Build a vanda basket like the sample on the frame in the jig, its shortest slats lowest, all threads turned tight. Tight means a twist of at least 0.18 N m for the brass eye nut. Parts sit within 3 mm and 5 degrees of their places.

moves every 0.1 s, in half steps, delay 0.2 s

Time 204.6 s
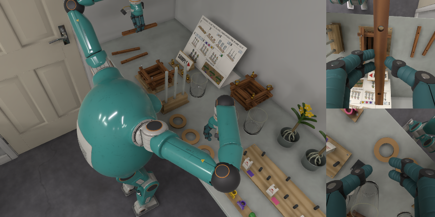C551 R556745408500600500403500524025t500478646i512521647m488520646e545688334 L466700547500600500447500585012t500514644i512485645m488485646e395657534

L538604524e528522537
L532604521501502499500e530512524
L527606519e532508519
L523606514e534508517
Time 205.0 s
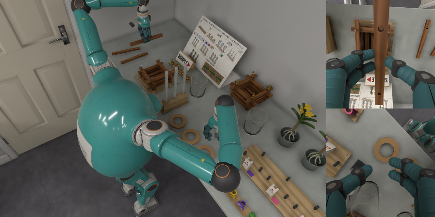C551 R556745408501600500403501524025t500478646i512521647m488520646e545688334 L474722553499600500448500585012t500514644i512485645m488485646e401662542

L517606511e537508517
L511596509e532508516
L504580504e528508512
L501558501e517510511
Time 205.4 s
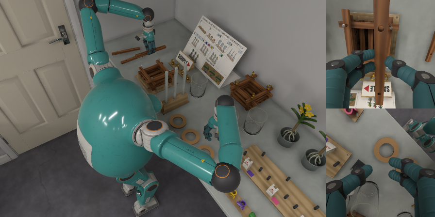C551 R556745408501600500403501524025t500478646i512521647m488520646e545688334 L478745556499600500448500586012t500514644i512485645m488485646e409663546

L500534500e507514513
L500512500e499508507
Le499502501
hold
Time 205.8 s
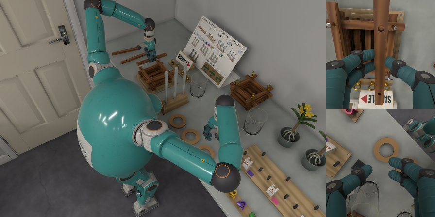C551 R557745408501600500403501524025t500478646i512521647m488520646e545688334 L478756556500600500448500586012t500514644i512485645m488485646e412665548

hold
L500500500
hold
L499504504
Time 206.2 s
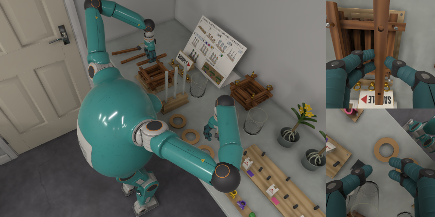C551 R556745408500600500403500524025t500478646i512521647m488520646e545688334 L478756556500600500448500585012t500514644i512485645m488485646e412665548

L496510513501500499500
L491516520503502497500
L489518523504504496500
L489520523504502496500
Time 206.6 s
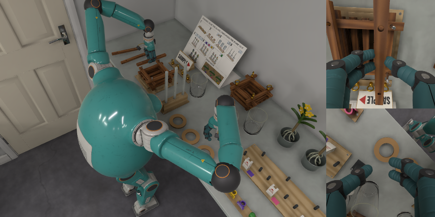C551 R557745408500600500403500524025t500478646i512521647m488520646e545688334 L477759558501600501449500586012t500514644i512485645m488485646e411666548

L490520518501502496500
L494516511
L497508506501500499500
L501504501
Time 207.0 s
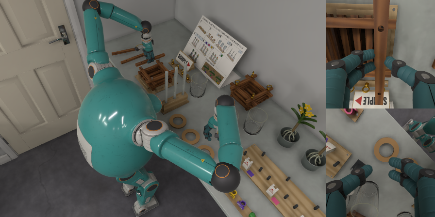C551 R556745408500600500403500524025t500478646i512521647m488520646e545688334 L475763562504600502450500587012t500514644i512485645m488485646e408669550

L500508500
L500512500
L500514500
L500514500
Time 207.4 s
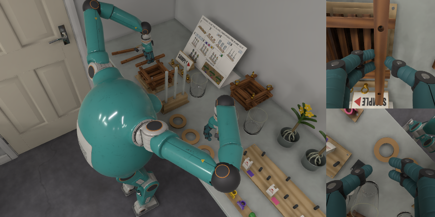C551 R556745408500600500403500524025t500478646i512521647m488520646e545688334 L476764562504600503450500587012t500514644i512485645m488485646e409669550

L500512500
L500508500
L500506500
L500502500
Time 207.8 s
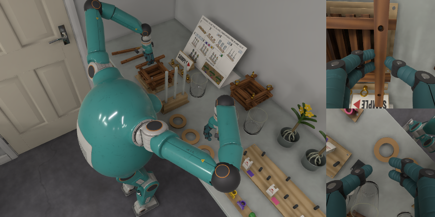C551 R556745408500600500403500524025t500478646i512521647m488520646e545688334 L476767562504600503450500587012t500514644i512485646m488485646e410669551

hold
hold
L500502500
L500504500
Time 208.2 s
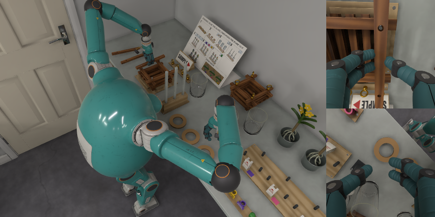C551 R556745408500600500403500524025t500478646i512521647m488520646e545688334 L476767562505600503450500587012t500514644i512485646m488485646e410669551

L500506500
L499506501
hold
hold
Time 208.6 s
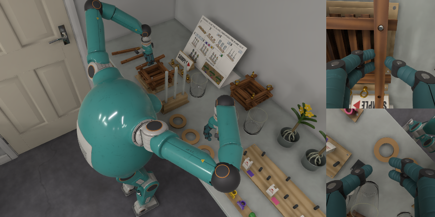C551 R556745408500600500403500524025t500478646i512521647m488520646e545688334 L476768562505600503450500587012t500514644i512485646m488486646e411670551

hold
L500504500
L500506500
L500508500t500476488m500518493
hold
L501500501
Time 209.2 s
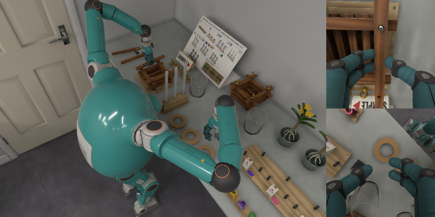C551 R556745408500600500403500524025t500478646i512521647m488520646e545688334 L475769562505600503450500587012t500514644i512485646m488485646e411670551

L500500500
hold
hold
L500510500
L500518500
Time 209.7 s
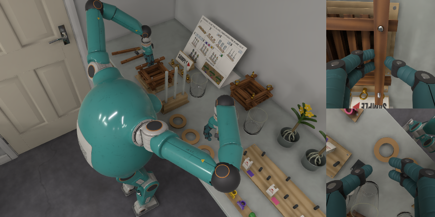C551 R556745408500600500403500524025t500478646i512521647m488520646e545688334 L476769562504600503450500587012t500514644i512485646m488485646e411670551

L500520500
L500516500
L500510500
hold
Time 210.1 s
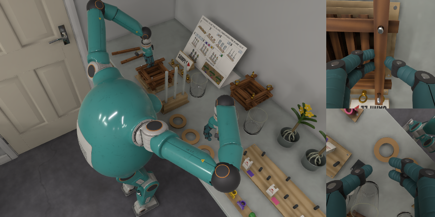C551 R557745408500600500403500524025t500478646i512521647m488520646e545688334 L476773562504600503450500587012t500514644i512485646m488485646e414670551

hold
hold
Lt500488495i500511496m500510497
Lt500501500i500501500m500501500
Lt500501500i500499500m500499500
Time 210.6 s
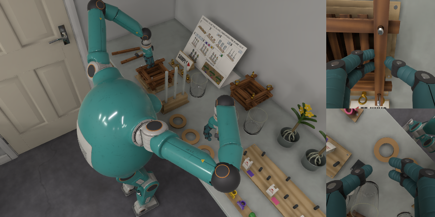C551 R556745408500600500403500524025t500478646i512521647m488520646e545688334 L476773562504600503450500587012t500514644i512485646m488485646e414670551

Lt500502500i500497500m500497500
Lt500502500i500496500m500496500
hold
Lt500502500i500499500m500497500
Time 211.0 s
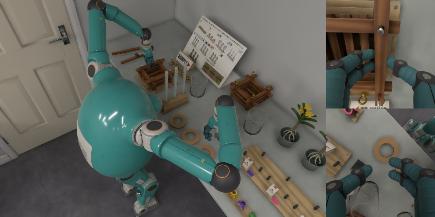C551 R556745408500600500403500524025t500478646i512521647m488520646e545688334 L476773562504600502450500587017t500517645i512482646m488483647e414670551

Lt500503500i500499500
hold
L500498500t500502501i500499501m500499500
Lt500502501
hold
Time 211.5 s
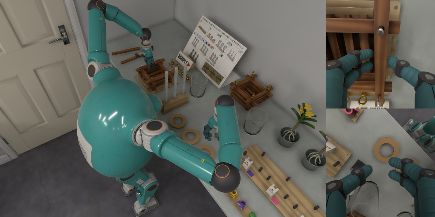C551 R556745408500600500403500524025t500478646i512521647m488520646e545688334 L476773562504600503450500587024t500520645i512480646m488480647e414670551

L500492500499500501500
L500480500497500506500
L501462501496502507500
L503444500497504506500e479496496
